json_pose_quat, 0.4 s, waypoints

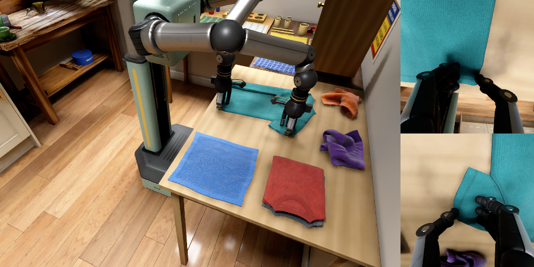R 662 -174 819, -1 0 -100, -9 100 0, 30, tips 0 -25 145, 23 23 146, 0 23 146, -23 23 146. L 355 -128 820, -1 0 -100, 8 -100 0, 29, tips 0 24 145, 23 -22 146, 0 -22 147, -23 -22 147. Base. Camera 614 -1000 1508, -28 66 -70, 92 39 1
{"right": {"position": [0.662, -0.174, 0.819], "rotation": [0.005, 0.047, -0.999, -0.002], "gripper": 0.030, "thumb": [0.000, -0.025, 0.145], "index": [0.023, 0.023, 0.146], "middle": [0.000, 0.023, 0.146], "ring": [-0.023, 0.023, 0.146]}, "left": {"position": [0.355, -0.128, 0.820], "rotation": [0.001, 0.999, 0.040, -0.004], "gripper": 0.029, "thumb": [0.000, 0.024, 0.145], "index": [0.023, -0.022, 0.146], "middle": [0.000, -0.022, 0.147], "ring": [-0.023, -0.022, 0.147]}, "base": [0.000, 0.000, 0.000]}

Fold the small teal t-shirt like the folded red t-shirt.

{"right": {"position": [0.662, -0.174, 0.815], "gripper": 0.031, "thumb": [0.000, -0.026, 0.145], "index": [0.023, 0.024, 0.146], "middle": [0.000, 0.024, 0.147], "ring": [-0.023, 0.024, 0.146]}, "left": {"position": [0.355, -0.128, 0.816], "index": [0.023, -0.022, 0.147], "middle": [0.000, -0.023, 0.146]}}
